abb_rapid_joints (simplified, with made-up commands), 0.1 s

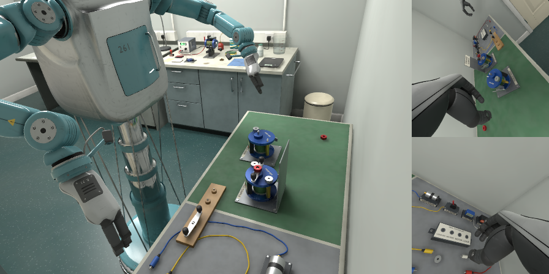R joints 27 85 -48 105 44 -48 64, 421 -509 242, 0 0 -100, 90 -43 0, 29, tips 15 24 124, 24 69 125, 6 69 125. L joints 44 67 -64 104 73 -35 -39, 459 298 210, 31 14 -94, -42 91 0, 11, tips 16 -28 124, 16 -65 125, 6 -43 74. Torso joints 492. Base. Camera 751 -717 656, -41 74 -53, 90 43 -9
T_ROB_R: MoveAbsJ [26.6,85.2,-47.5,105.2,44.0,-47.7,64.4], v10, fine, tool0;
T_ROB_R: g_MoveTo 29.5;
T_ROB_R: Set_thumb [15.0,24.5,124.4];
T_ROB_R: Set_index [23.6,69.0,125.2];
T_ROB_R: Set_middle [5.9,68.9,125.4];
T_ROB_L: MoveAbsJ [43.9,66.6,-64.3,104.4,73.3,-35.3,-38.8], v10, fine, tool0;
T_ROB_L: g_MoveTo 10.8;
T_ROB_L: Set_thumb [15.6,-28.4,124.2];
T_ROB_L: Set_index [15.6,-65.4,125.1];
T_ROB_L: Set_middle [6.4,-43.0,74.3];
Set_torso [491.6];
Set_base [0.0,0.0,0.0];

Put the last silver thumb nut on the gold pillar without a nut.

T_ROB_R: MoveAbsJ [24.9,82.5,-48.6,102.5,40.3,-45.6,65.9], v150, fine, tool0;
T_ROB_R: g_MoveTo 55.3;
T_ROB_R: Set_thumb [15.0,9.5,124.4];
T_ROB_R: Set_index [23.6,84.0,125.2];
T_ROB_R: Set_middle [5.9,83.9,125.4];
T_ROB_L: Set_thumb [15.5,-27.9,124.2];
T_ROB_L: Set_index [15.3,-64.6,125.1];
T_ROB_L: Set_middle [6.3,-42.9,73.7];
Set_base [-0.1,0.0,0.0];
